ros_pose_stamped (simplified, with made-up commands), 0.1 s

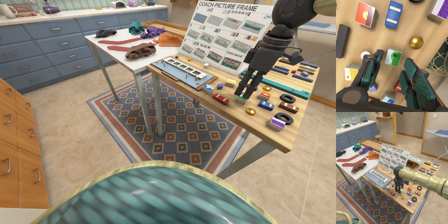R 547 -108 879, 0 0 -100, -96 28 0, 46. Base. Camera 110 30 1135, 62 25 -74, 38 -92 0
pose: {position: {x: 0.5465, y: -0.1085, z: 0.8786}, orientation: {x: -0.601, y: 0.799, z: -0.001, w: 0.001}}
gripper: {position: 0.0455}
base: {forward: 0.0000, left: 0.0000, turn_left: 0.000}

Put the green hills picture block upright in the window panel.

pose: {position: {x: 0.5445, y: -0.1169, z: 0.8620}, orientation: {x: -0.605, y: 0.796, z: 0.000, w: -0.003}}
